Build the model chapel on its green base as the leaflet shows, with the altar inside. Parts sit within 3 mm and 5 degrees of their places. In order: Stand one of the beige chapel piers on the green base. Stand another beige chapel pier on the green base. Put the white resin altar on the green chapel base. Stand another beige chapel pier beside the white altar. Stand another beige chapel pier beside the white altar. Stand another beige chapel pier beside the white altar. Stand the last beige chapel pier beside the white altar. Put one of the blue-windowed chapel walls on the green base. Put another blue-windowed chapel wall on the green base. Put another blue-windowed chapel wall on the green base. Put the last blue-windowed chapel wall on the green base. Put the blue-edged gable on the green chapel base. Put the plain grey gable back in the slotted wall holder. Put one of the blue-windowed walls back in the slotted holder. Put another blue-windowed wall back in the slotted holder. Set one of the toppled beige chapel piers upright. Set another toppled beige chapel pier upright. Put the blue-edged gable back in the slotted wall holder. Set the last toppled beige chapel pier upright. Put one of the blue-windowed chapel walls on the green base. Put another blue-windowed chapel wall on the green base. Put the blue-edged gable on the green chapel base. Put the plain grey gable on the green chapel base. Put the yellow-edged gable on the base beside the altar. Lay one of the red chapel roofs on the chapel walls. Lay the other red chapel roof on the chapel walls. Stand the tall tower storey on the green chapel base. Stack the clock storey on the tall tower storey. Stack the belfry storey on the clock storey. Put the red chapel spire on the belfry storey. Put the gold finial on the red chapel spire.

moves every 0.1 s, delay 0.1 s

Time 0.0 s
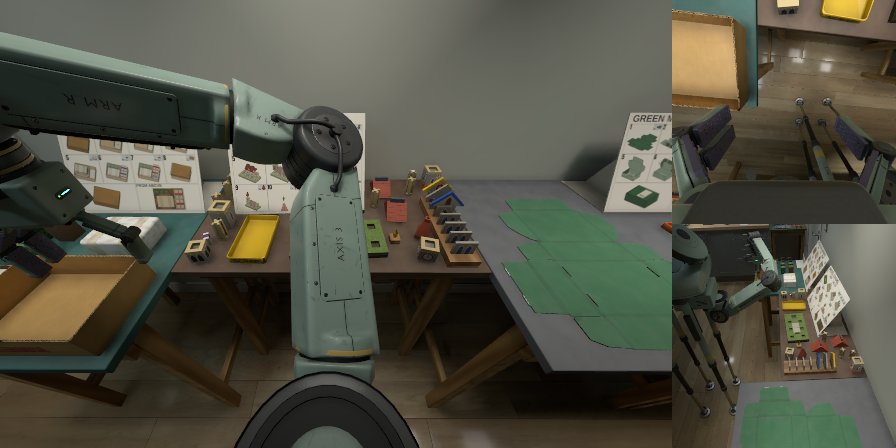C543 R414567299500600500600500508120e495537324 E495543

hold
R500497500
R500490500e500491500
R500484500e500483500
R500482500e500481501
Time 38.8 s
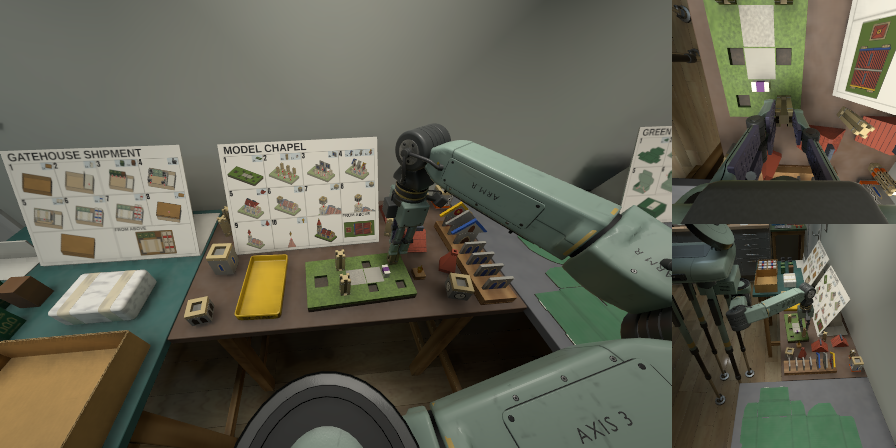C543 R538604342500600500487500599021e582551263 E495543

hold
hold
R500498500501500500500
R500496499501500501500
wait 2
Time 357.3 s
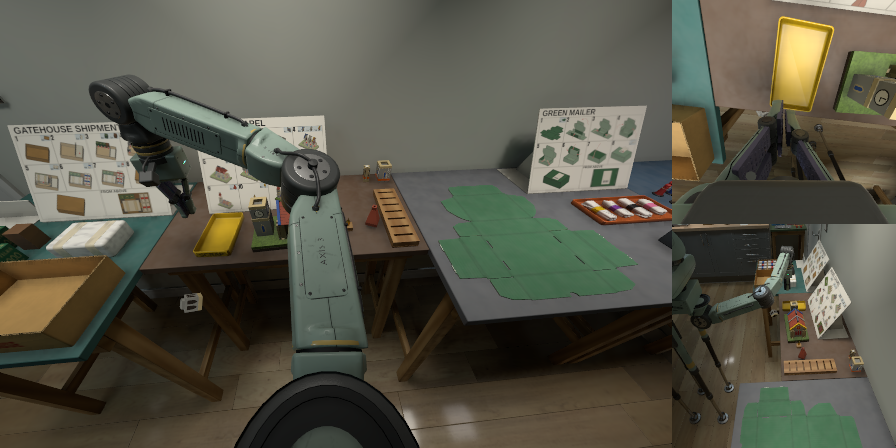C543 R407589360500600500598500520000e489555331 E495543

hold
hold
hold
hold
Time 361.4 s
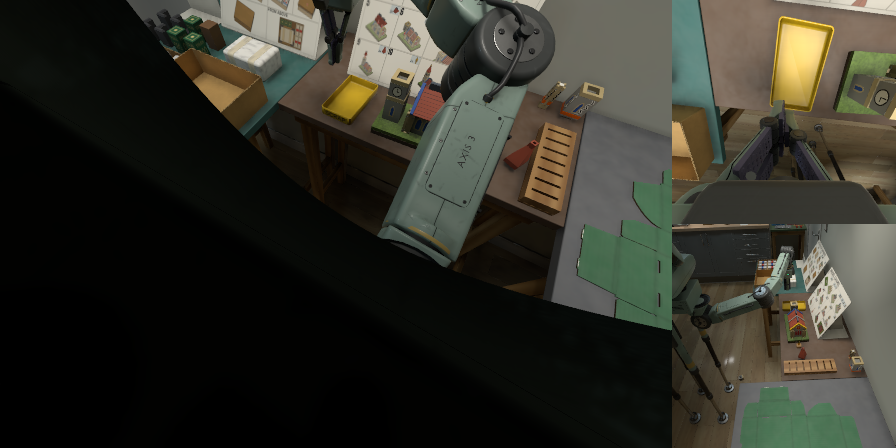C566 R501581395500600500592500460000e551546324 E530566

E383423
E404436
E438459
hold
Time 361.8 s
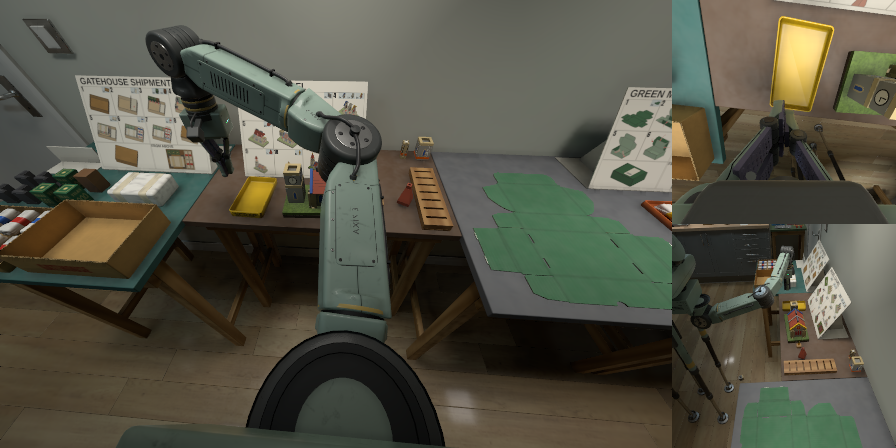C547 R422587370500600500600500509000e500553332 E501547

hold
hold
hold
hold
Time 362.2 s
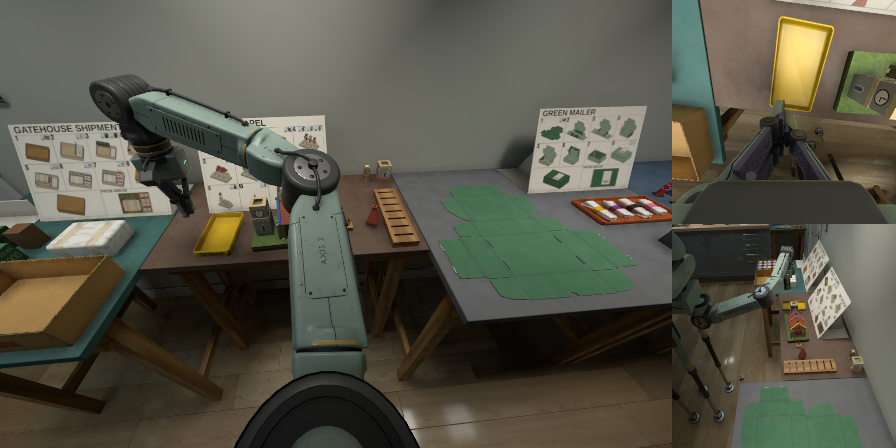C543 R407589360500600500598500520000e489555331 E495543

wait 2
B494500500
B482500500
B469500500
B457500499
B447500499
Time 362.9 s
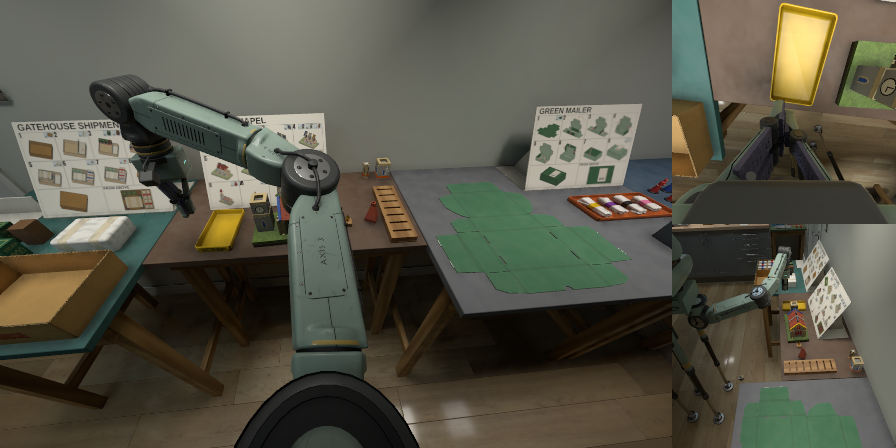C543 R407589360500600500598500520000e489554331 E495543

B440500499
B435500499
B433500499
B434500499
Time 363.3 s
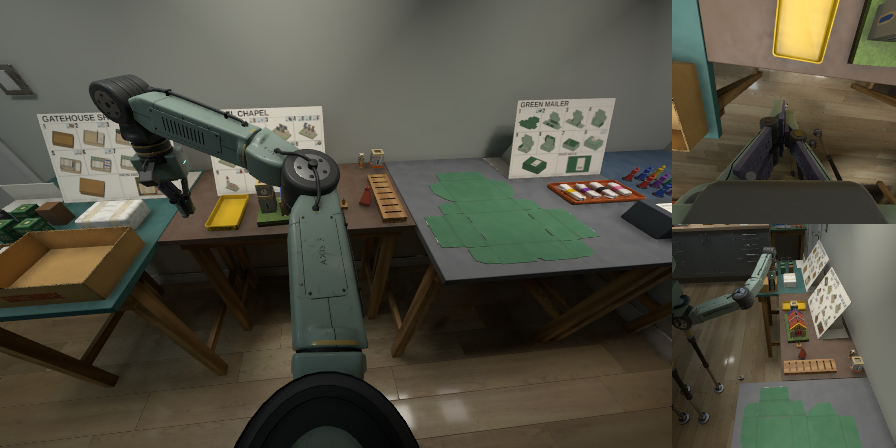C543 R407589360500600500598500520000e489554331 E495543

B437500499
B442500499
B450500500
B461500500
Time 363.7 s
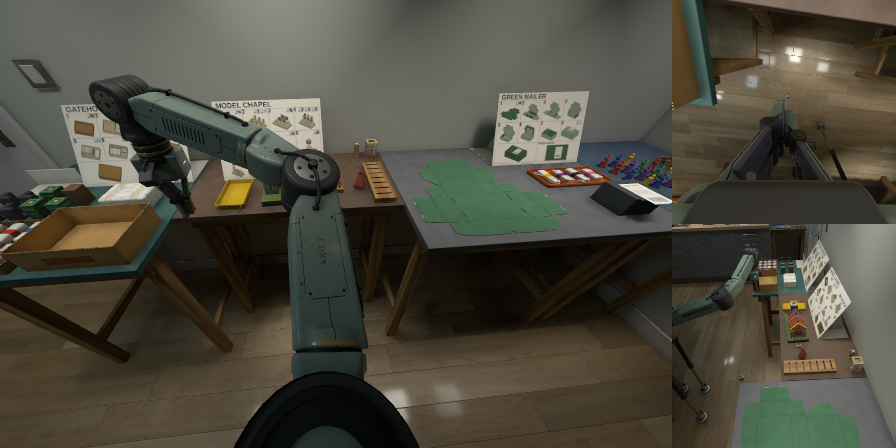C543 R407589360500600500598500520000e489555331 E495543

B473500500
B487500500
hold
hold
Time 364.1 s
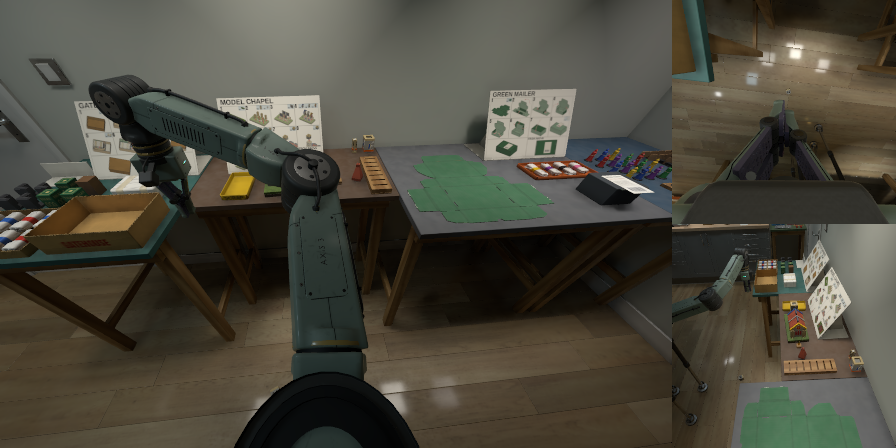C543 R407589360500600501598500520000e489555332 E495543

hold
hold
hold
hold
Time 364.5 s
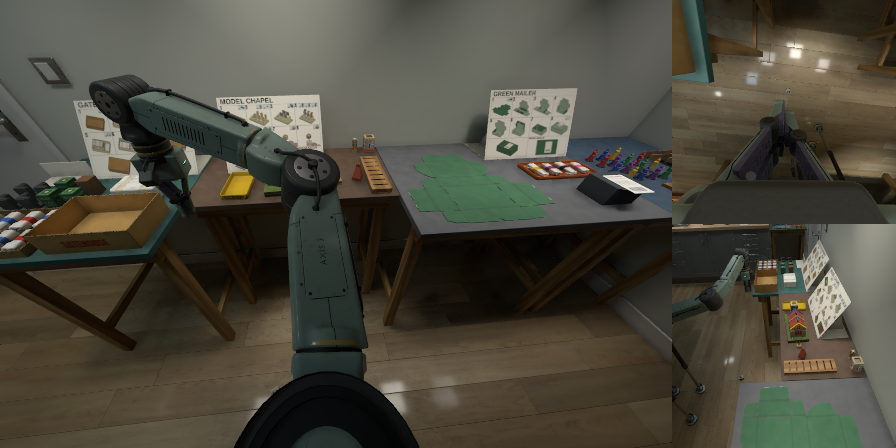C543 R407589360500600500598500520000e489555331 E495543

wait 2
R500501500
R500503500e500503500
R500507500e500507500
R500511500e500511500
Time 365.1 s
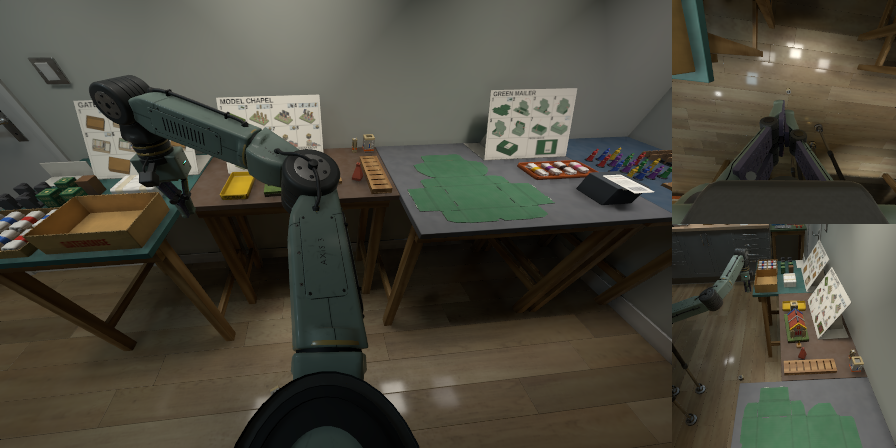C543 R407589360500600500598500520000e489555331 E495543

R500513500e500514500
R500517500e500517500
R500519500e500519500
R500523500e500522500
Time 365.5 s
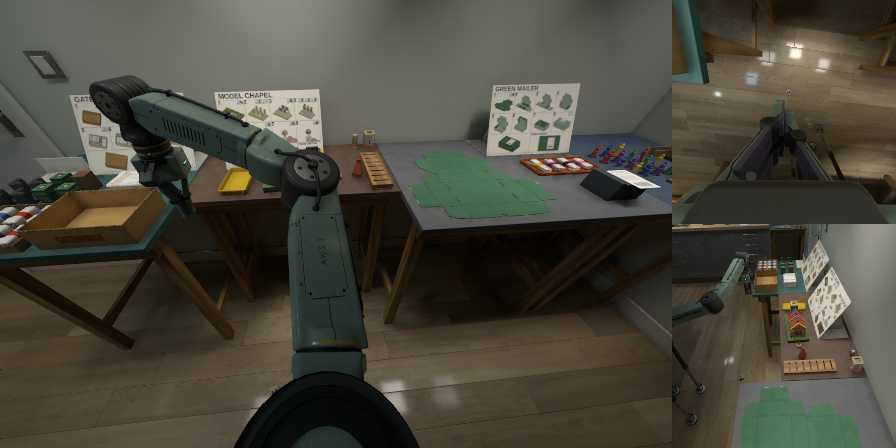C543 R407589360500600500598500520000e489555331 E495543

R500526500e501524501
R500525500e501523501
R500521500e500520500
R500521500e500521500
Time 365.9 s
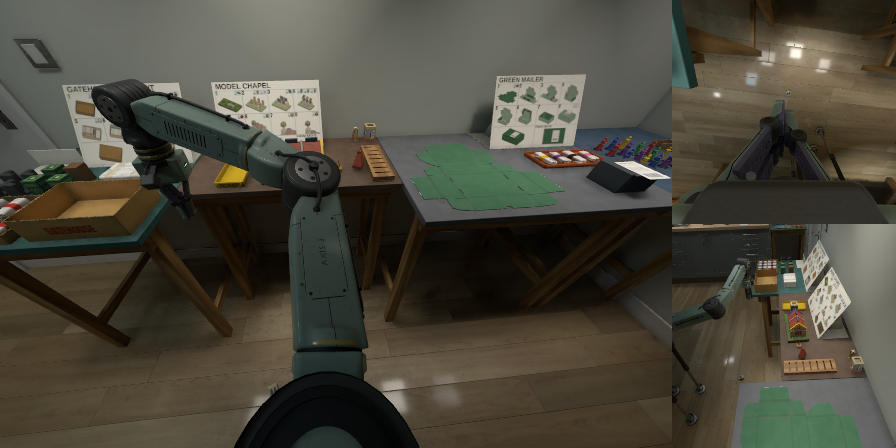C543 R407591360500600500598500520000e489556331 E495543

R500521500e500522500
R500521500e500521500
R500522500e500522500
R500521500e500521500
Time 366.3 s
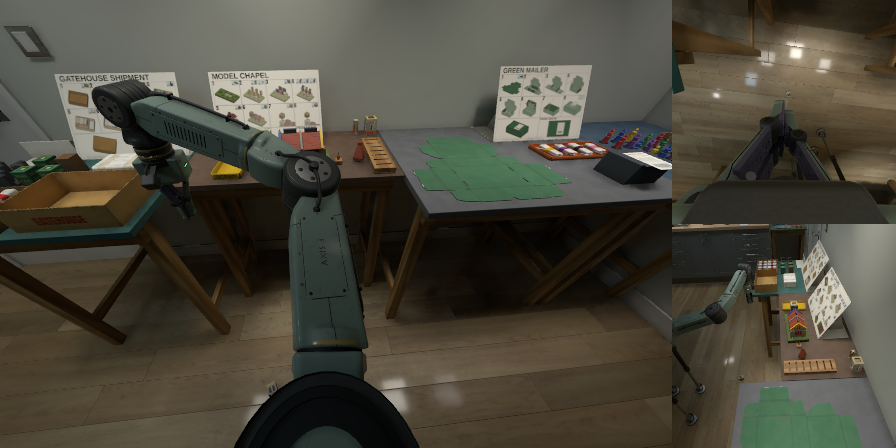C543 R407591360500600500598500520000e489556331 E495543

R500519500e500520500
R500518500e500519500
R500520500e500519500
R500520500e500520500
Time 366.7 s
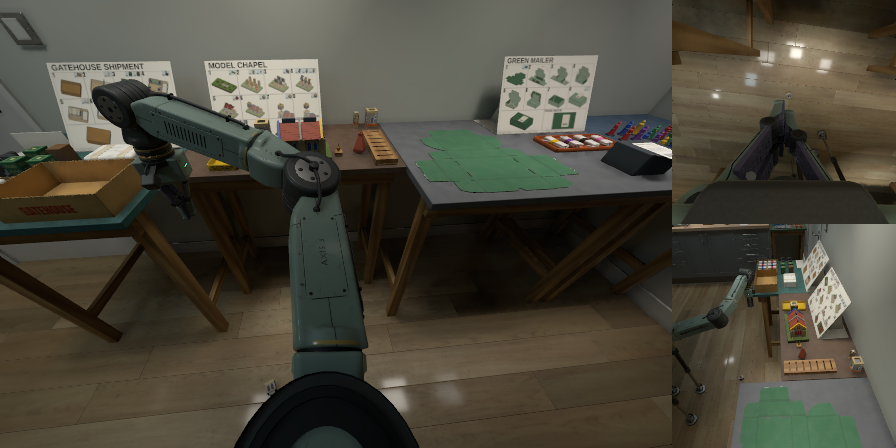C543 R407591360500600500598500520000e489556331 E495543

R500520500e500520500
R500520500e500520500
R500520500e500520500
R500521500e500521500
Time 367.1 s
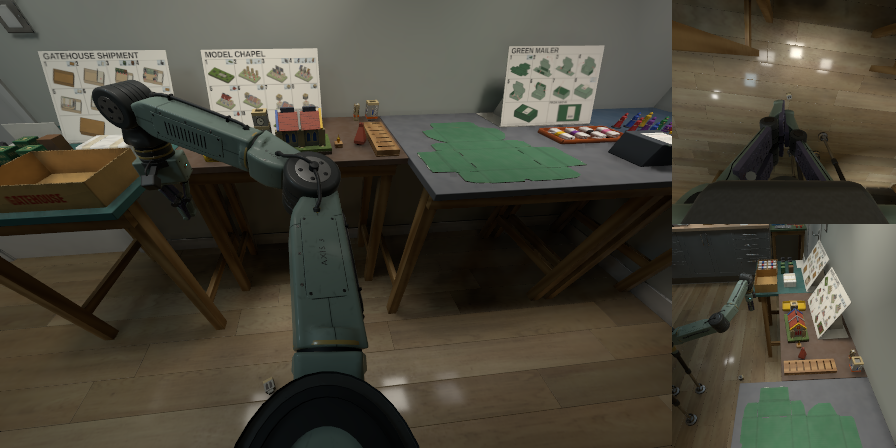C543 R407591360500600500598500520000e489556331 E495543

R500521500e500521500
R500521500e500521500
R500521500e500521500
R500519500e500520500
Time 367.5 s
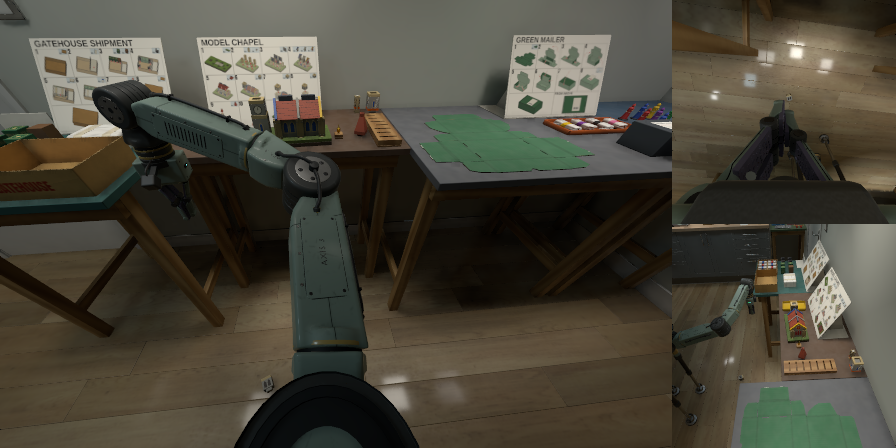C543 R407591360500600500598500520000e489556331 E495543

R500519500e500519500
R500517500e500518499
R500521500e500521500
R500522500e500521500
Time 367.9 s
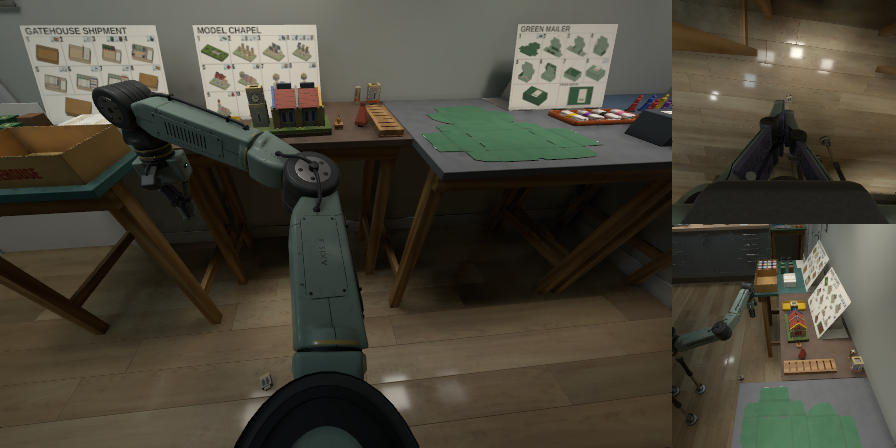C543 R407591360500600500598500520000e489556331 E495543

R500521500e500520500
R501519500e500520500
R500520500e500521500
R500521500e500521500
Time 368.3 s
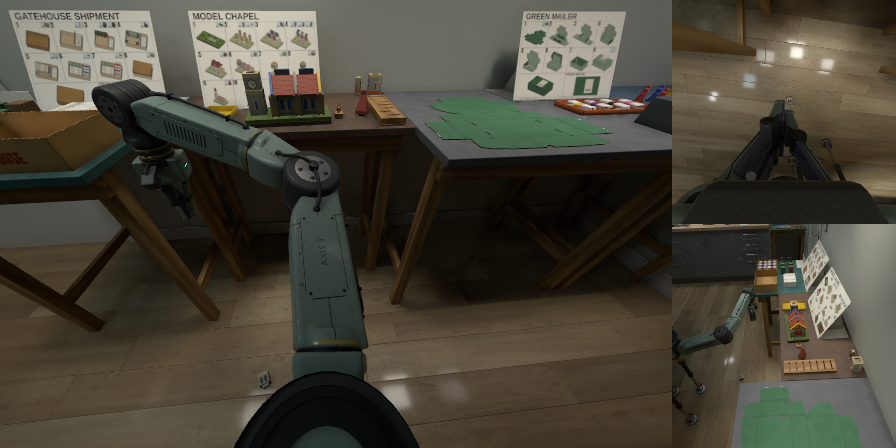C543 R407591360500600500598500520000e489555331 E495543

R500521500e500521500
R500521500e500521500
R500521500e500521500
R500522500e500521500
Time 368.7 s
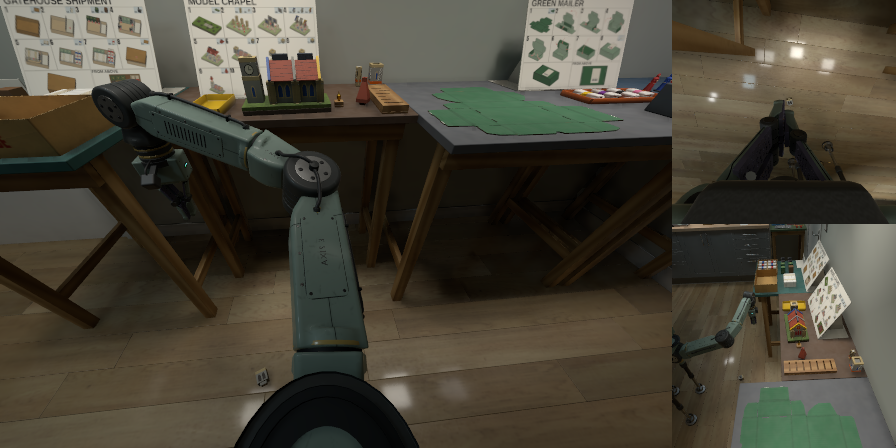C543 R407591360500600500598500520000e489556331 E495543

R500521500e500521500
R500521500e500521500
R500520500e500521500
R500521500e500521500
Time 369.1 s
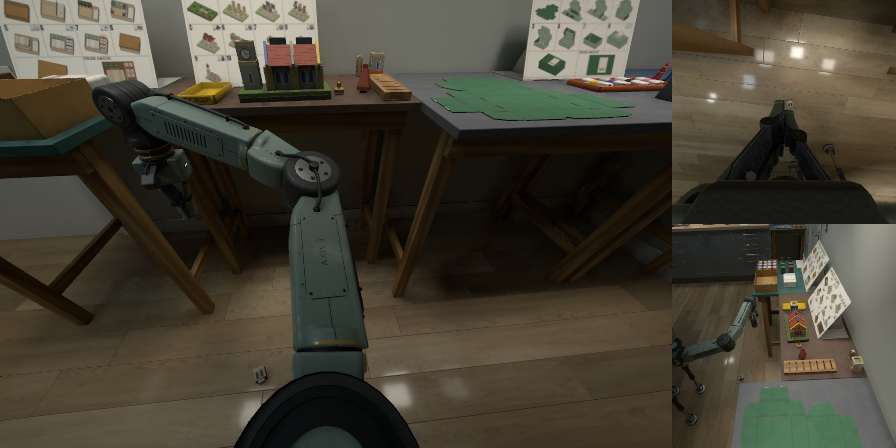C543 R407591360500600500598500520000e489557331 E495543

R500520500e500520500
R500520500e500520500
R500519500e500520500
R500518500e499519499
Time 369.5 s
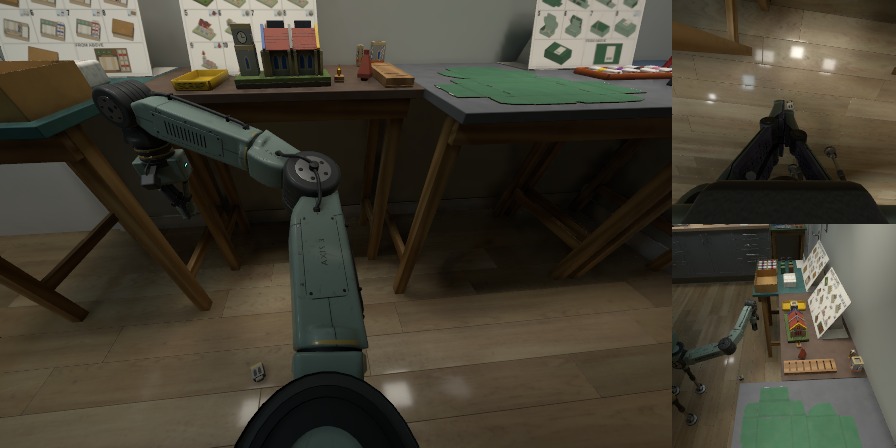C543 R407591360500600500598500520000e489556331 E495543

R500515500e499517499
R500511500e499513499
R500506500e500506499
R500504500e500504500
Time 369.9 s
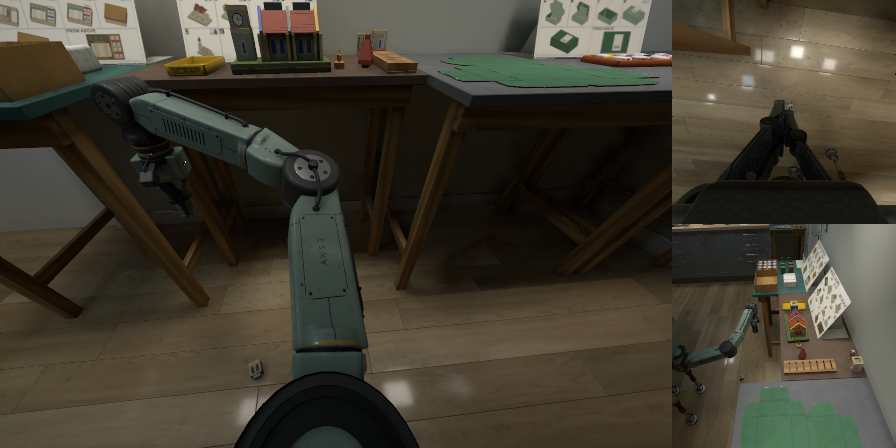C543 R407589360500600500598500520000e489555331 E495543

hold
hold
hold
R500506498499500500540
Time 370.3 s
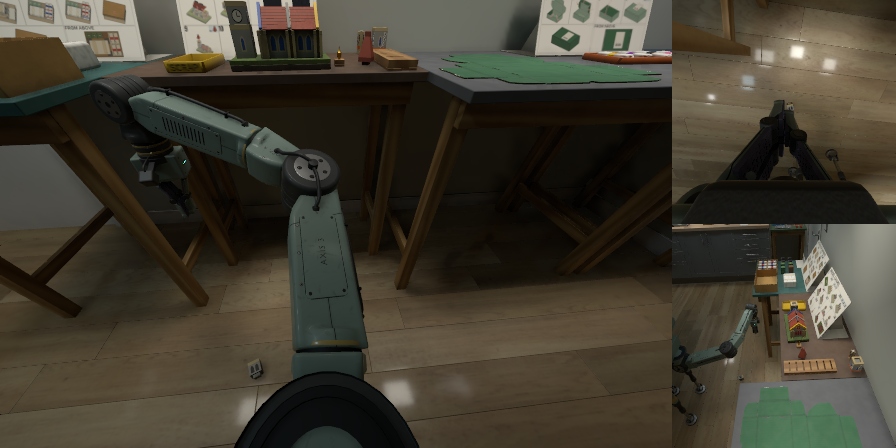C543 R407589360500600500598500520000e489555331 E495543

R501513496498499499540
R503525492497498499540e507504502
R505536488495498498540e509507503
R506546485494497498540e510516505
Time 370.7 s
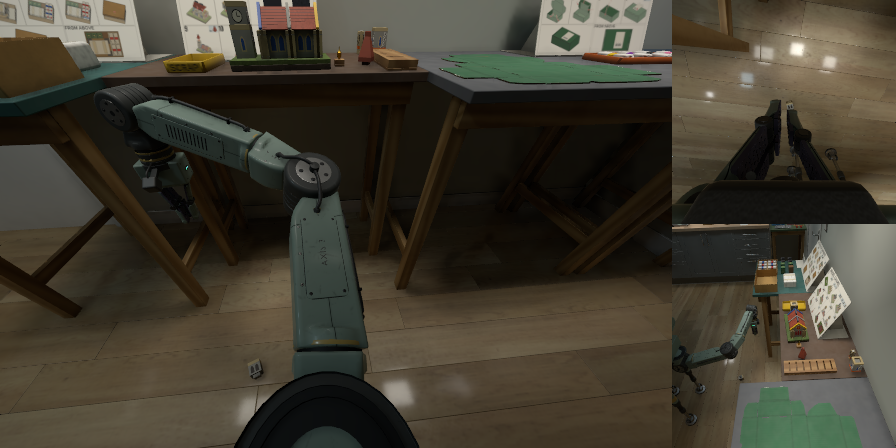C543 R408594358501600498598500521011e490556332 E495543

R506552483493496498537e508526507
R507554482492496498500e508528506
R506553483492497497500
R506554482492497497500
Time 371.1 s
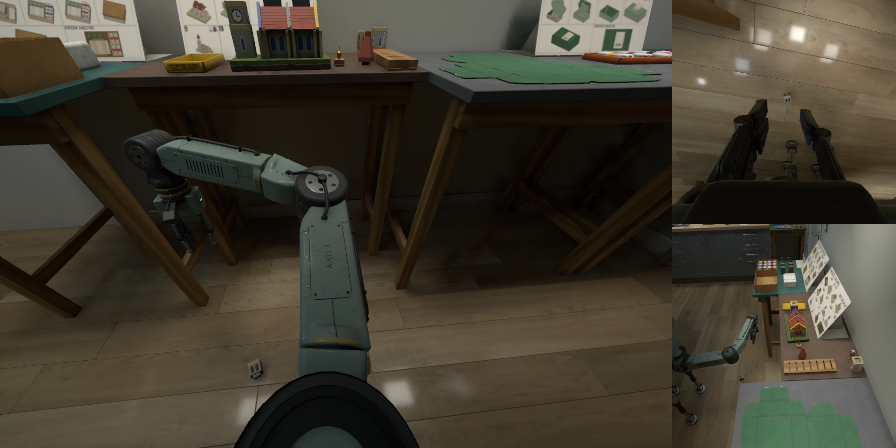C543 R410614351504599489597499526046e494565334 E495543

R506554482493497498500
R507554482493496498500e503531502
R507554482492496497500
R506553482492496497500
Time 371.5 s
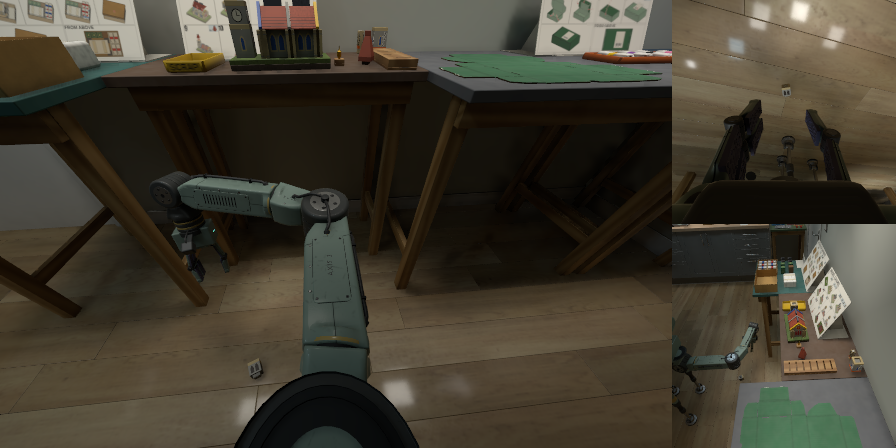C543 R413637344509597478595498531056e495578335 E495543

R506554482492497498500e499532498
R506552483493497498500e498528497
R507553483493497497500e495529496
R507555482493496497500e494532494
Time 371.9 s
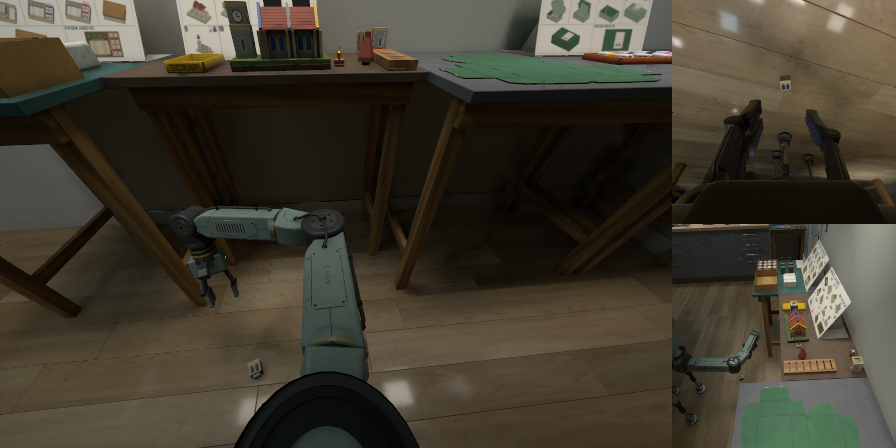C543 R415659337514594468593499536056e494591334 E495543

R506553483493496498500e493530493
R506554482493496498500e491530492
R506553483493497498500e490530491
R506550483494497498500e489528490
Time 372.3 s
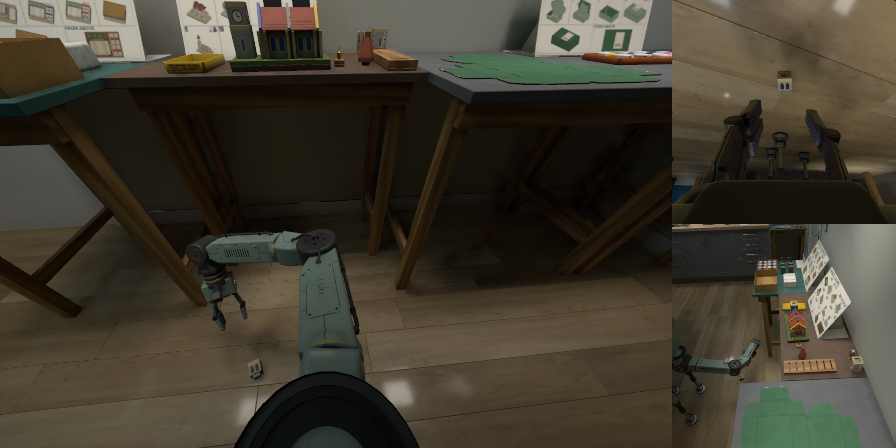C543 R418682329519589459591499541056e491604332 E495543

R507550484494497498500e490533486
R506543485
R506538487499499499500
R505528490500500500500
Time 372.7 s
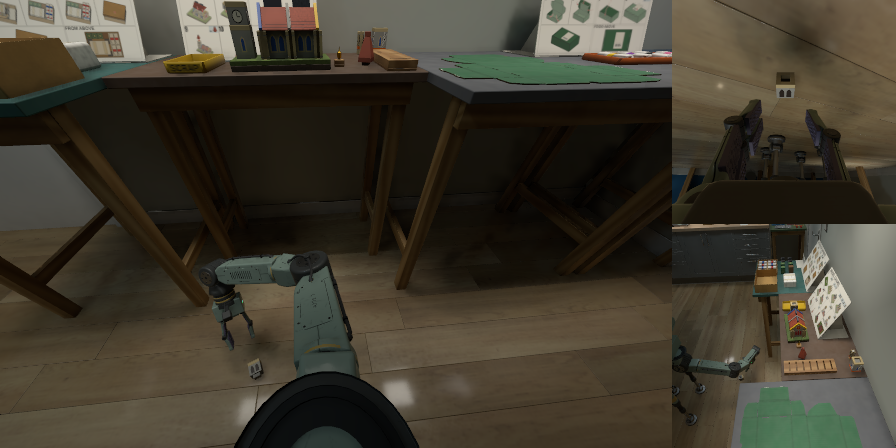C543 R421702322523585452590500545056e487617326 E495543

R504522493
R502514495
R501509497
R501506498
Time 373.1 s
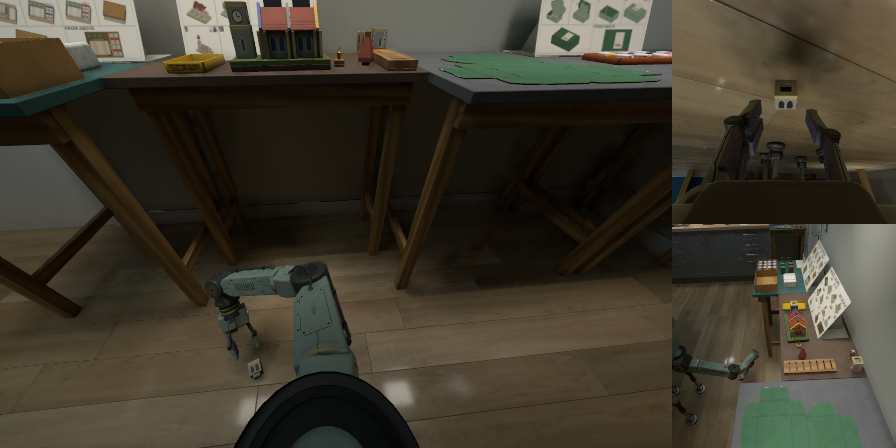C543 R422712319524585452589500545056e486622324 E495543

R501504499
hold
R500501500
hold
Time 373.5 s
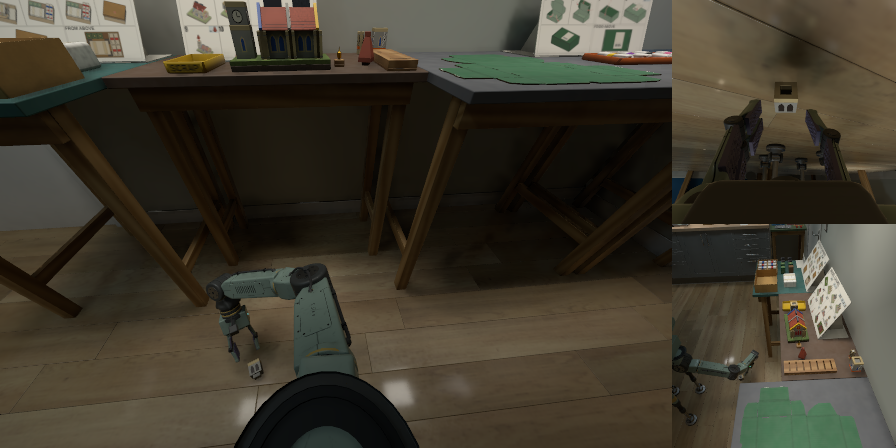C543 R423713318524585452589500545056e486623323 E495543

hold
hold
R501505497
R503512495
R506521491
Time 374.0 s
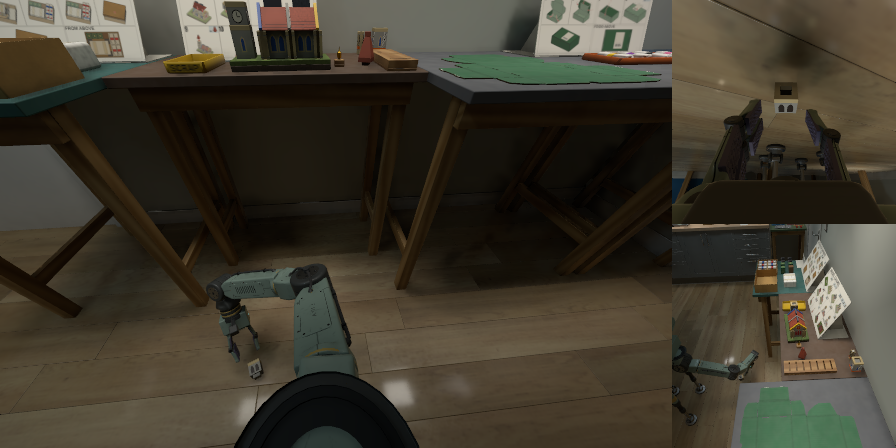C543 R423714318523585452590500545056e486624323 E495543

R508526489e500510495
R507526488
R506521490
R504514492
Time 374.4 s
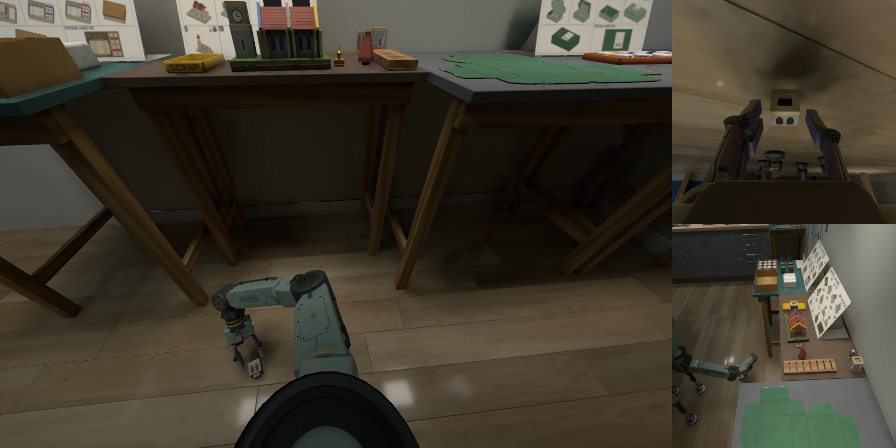C543 R425724314524585452590500545056e487628321 E495543

R503510494
R502506497
R501505498
hold
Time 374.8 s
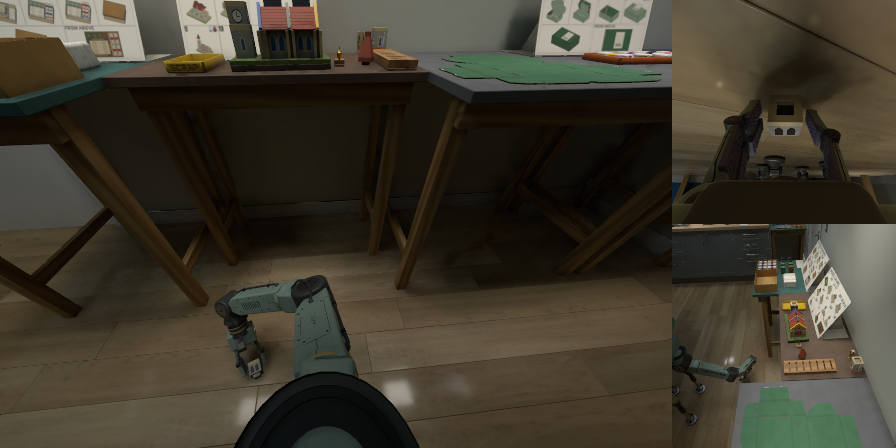C543 R427728311524585452590500545056e487630319 E495543

R500501499
hold
R501501500500500500460
R501501500500500500460
R500500500500500500460
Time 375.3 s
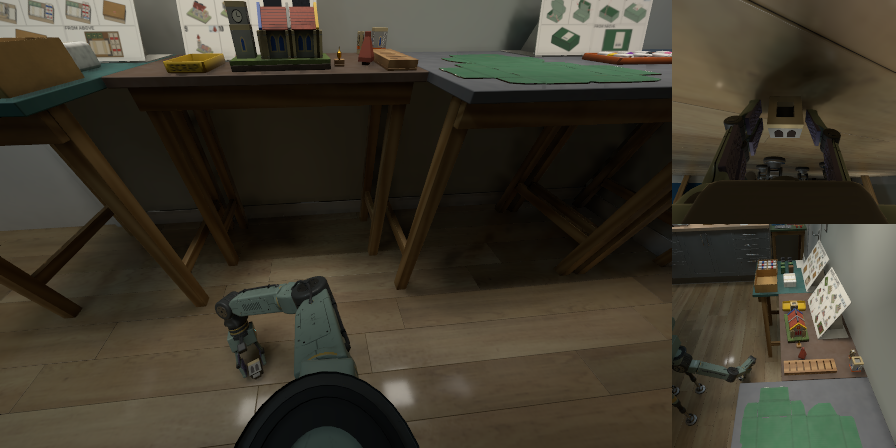C543 R427729311523585452590500545056e487631319 E495543

R500499500500500500460
R500500500500500500460
R500500500500500500490
R500500500500500500490
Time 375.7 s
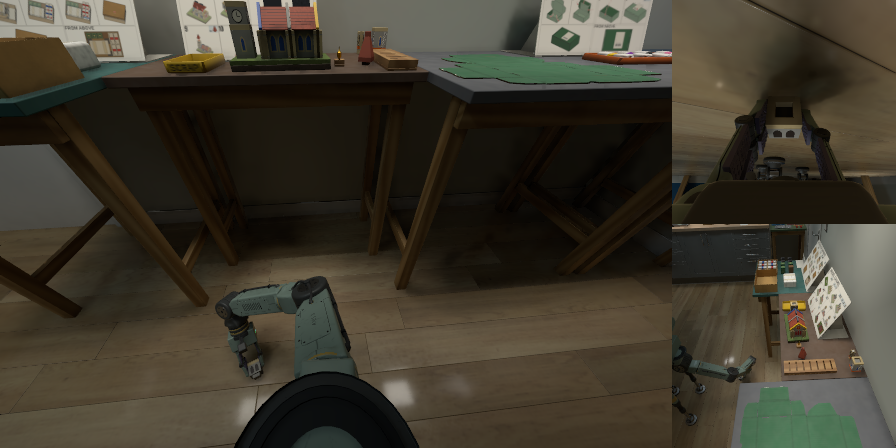C543 R427729311523585452590500545039e487631319 E495543

R500500500500500500490
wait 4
R500494500
R500487500
R500478501
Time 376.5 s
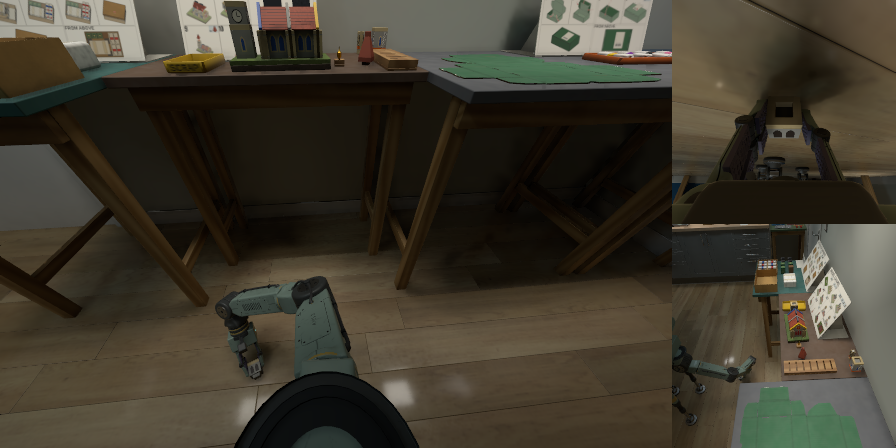C543 R427729311524585452589500545039e488631319 E495543

R500472501
R500468502500500500500e511484511
R501467504502501500500e513481512
R503462508506501502500e520477514
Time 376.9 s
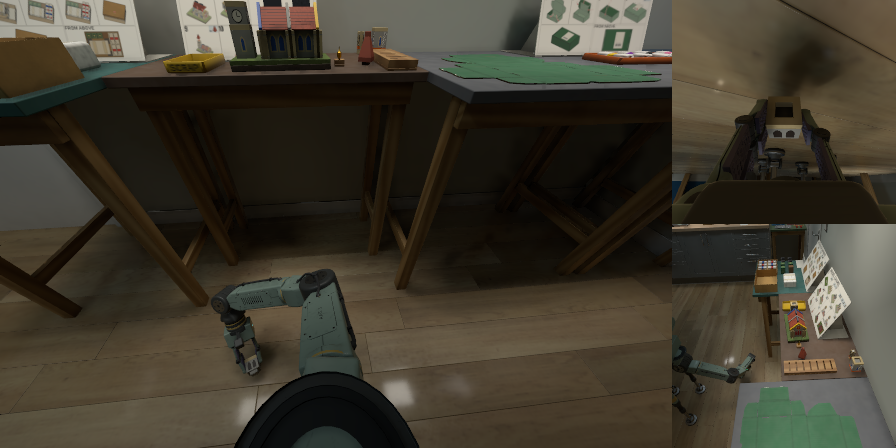C543 R427718311523585453590500545039e492626322 E495543

R505456512511502503500e528472514
R507451516514503504500e531467514
R507447519516503505500e531464513
R507447519515503505500e528465510
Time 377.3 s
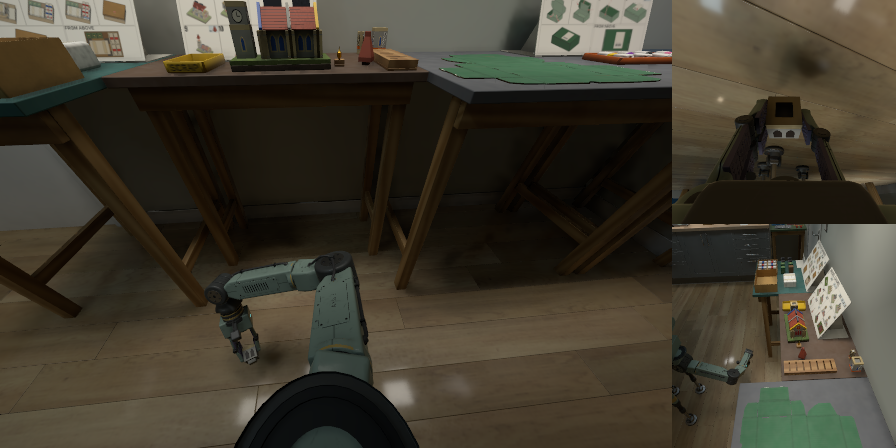C543 R429700316518592466591498542039e503614328 E495543

R508446519516503504500e526464508
R507446519516503504500e523463506
R507447519516502505500e522463504
R507445520516502505500
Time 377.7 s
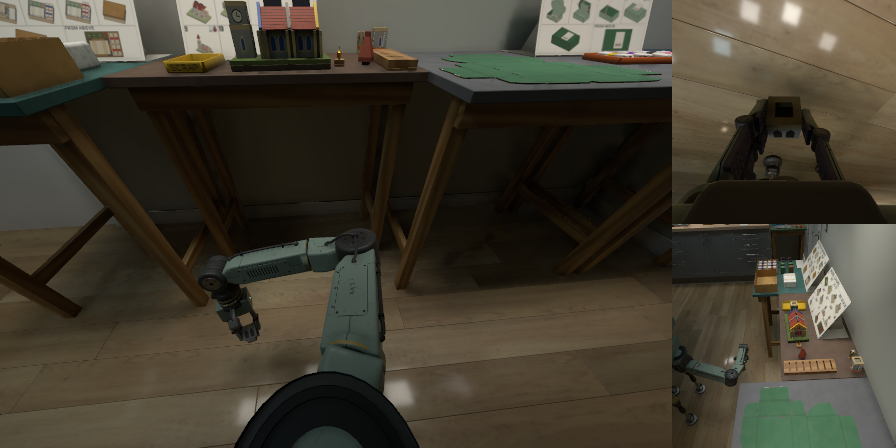C543 R432678324510599488593495537039e515599332 E495543

R508446520516503505500
R508445520516503505500e518464498
R507446519516503505500
R507446519516502504500
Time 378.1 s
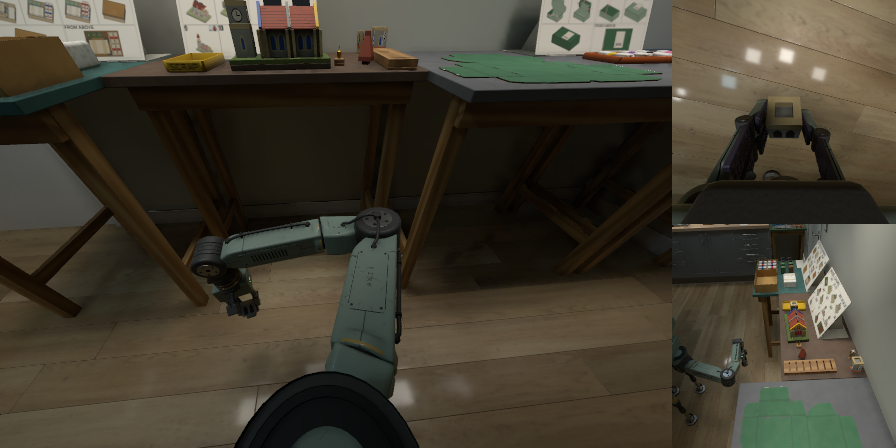C543 R435654332502599512595494532039e524583332 E495543

R507445520516503504500
R508446520516503505500e515467492
R508445520517503505500e516467491
R508445520517503505500e515469490
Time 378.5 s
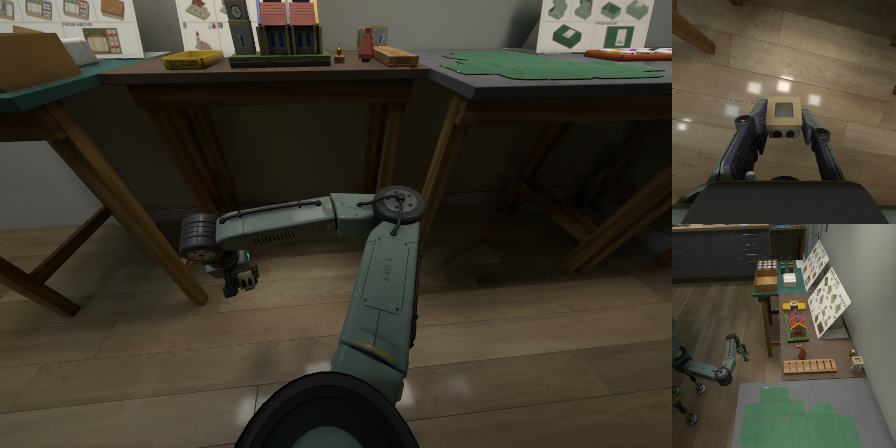C543 R438631340497594534596494527039e530570329 E495543

R507447520517503505500e514474489
R507445520517503505500e513476489
R507445519517502505500e513475487
R508443520517503505500
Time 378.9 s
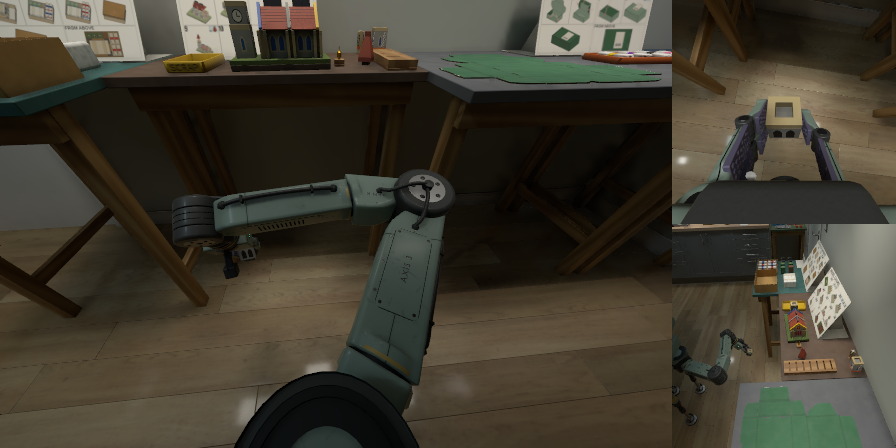C543 R441609348492583556598495521039e536560324 E495543

R508446519516503505500
R507447519516503505500e512481487
R507450517516502504500
R505461513512502503500
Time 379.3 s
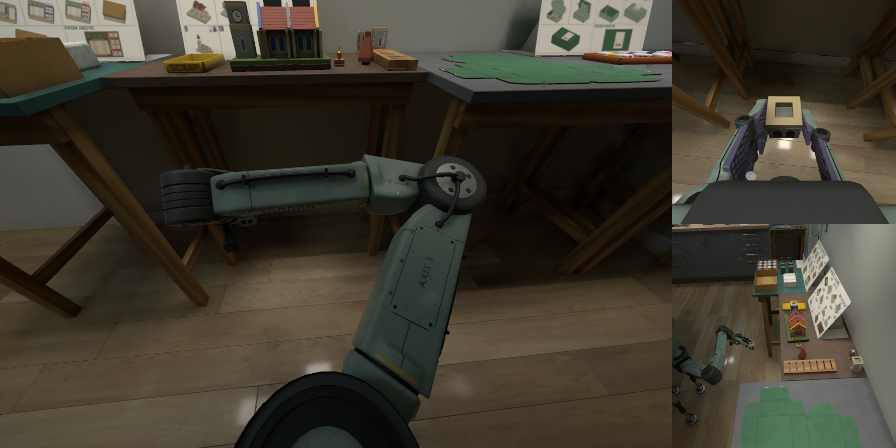C543 R445586356489566574599498517039e542551319 E495543

R504473509509502503500
R503482507506501502500
R502489504504500501500
R501494503
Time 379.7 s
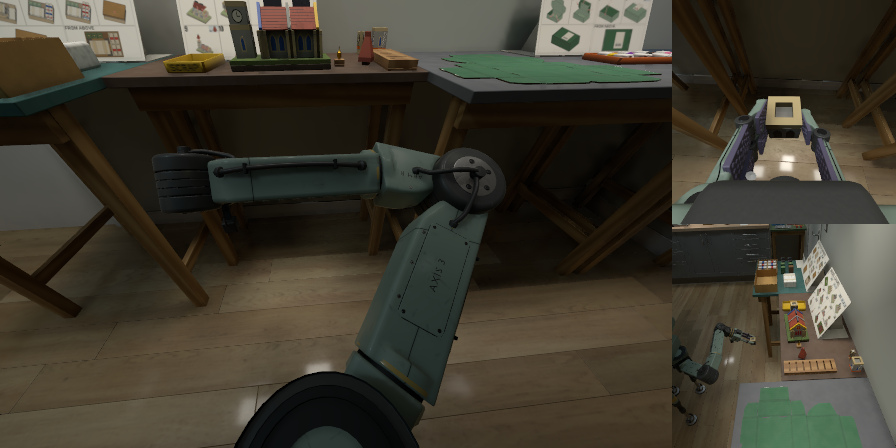C543 R447573360488555583599500514039e544548316 E495543

R500496501
R500497501501501500500
hold
hold
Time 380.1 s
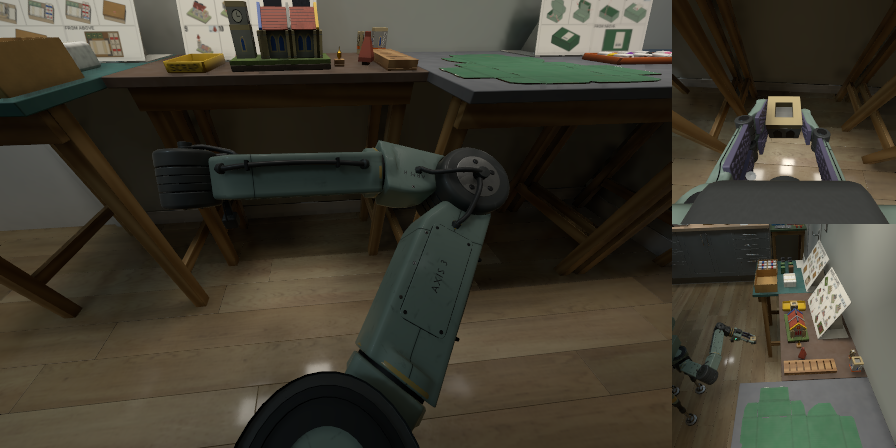C543 R447571361488553584599500514039e544547316 E495543

hold
R500499500
R500497500e502495498
R500494500e502491498
R500490500e501489499
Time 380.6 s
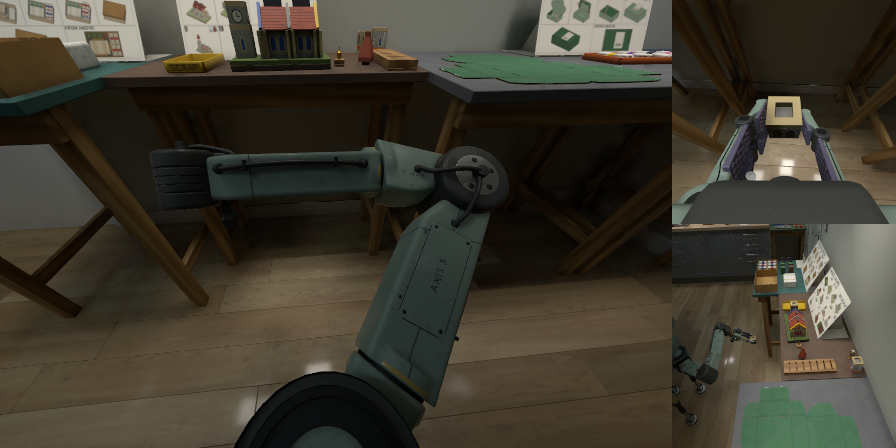C543 R447571361489553584599500514039e544546315 E495543

R500487500e501487500
R500483500e501484500
R500480500e501482500
R500477499e500481500
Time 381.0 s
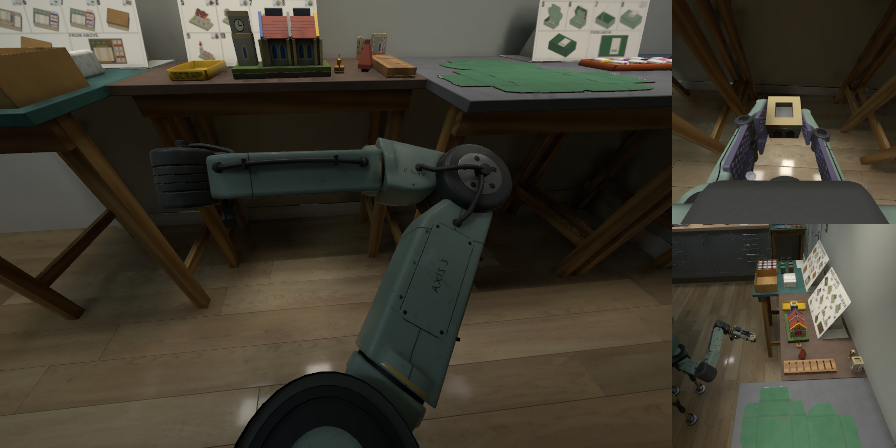C543 R447571361489553584599500514039e544546315 E495543

R500477499e500481500
R500479500e501481500
R500482500e501481500
R500482500e501481500
